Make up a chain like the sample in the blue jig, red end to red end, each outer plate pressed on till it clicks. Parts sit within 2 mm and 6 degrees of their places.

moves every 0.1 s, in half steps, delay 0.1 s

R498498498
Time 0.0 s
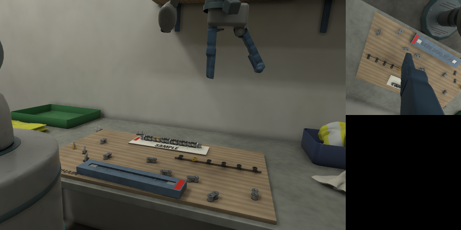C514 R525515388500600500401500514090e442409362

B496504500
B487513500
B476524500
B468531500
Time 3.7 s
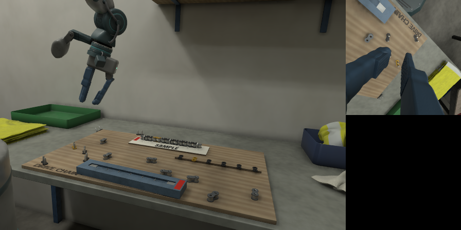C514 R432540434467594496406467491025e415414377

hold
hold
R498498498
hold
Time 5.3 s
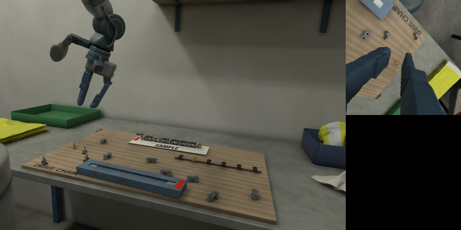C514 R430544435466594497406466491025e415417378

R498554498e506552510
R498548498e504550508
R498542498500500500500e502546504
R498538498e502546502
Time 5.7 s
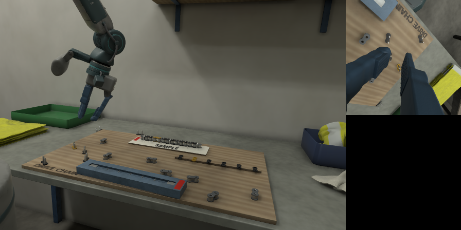C514 R430555435466594497406466491025e416427379

R498540498e502546502
R498540498e502546502
R498542498e502546504
R498540498e502546504
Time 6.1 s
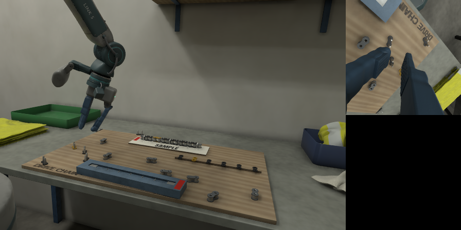C514 R430564435466594497406466491025e416436378

R498540498e502546502
R498542498e502546504
R498540498e502546504
R498538498e502544502
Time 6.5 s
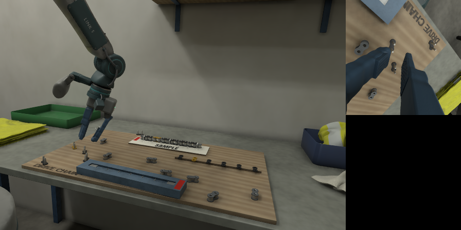C514 R430572435466594497406466491025e416445378

R500534498e500544500
R500528498e498542496
R498514500e498528498
hold
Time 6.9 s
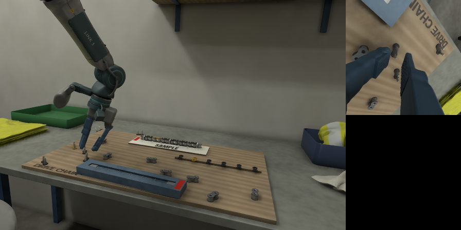C514 R430580435466594497406466491025e415453378

hold
hold
hold
hold
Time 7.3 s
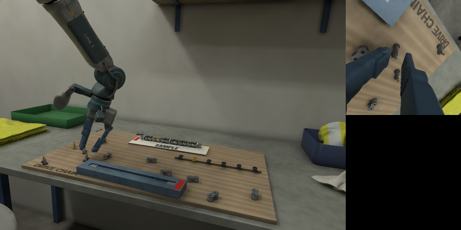C514 R430580435466594497406466491025e415454377

R496508496500498500490
R494520496500496500500
R494528498
R496528500
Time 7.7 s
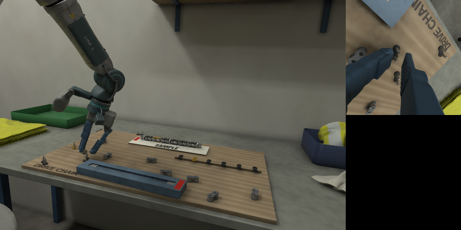C514 R429583434466594496407466489015e415455379

R498524498
R498520498
R498514498
R498510500
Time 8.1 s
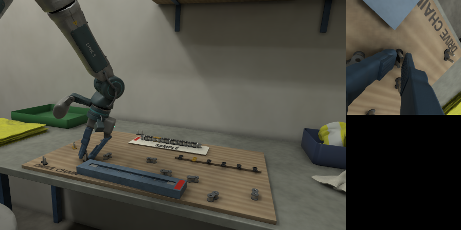C514 R429588434466594496407466489015e417457382

hold
hold
hold
R500498498500500500486
hold
